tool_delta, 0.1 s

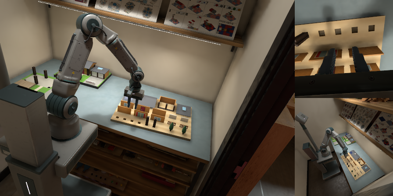R 18 735 997, -1 100 0, -98 -1 22, 33. Base. Camera 854, 8 55 83, 99 -15 0

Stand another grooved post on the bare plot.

R506448505501500500500 B500500500
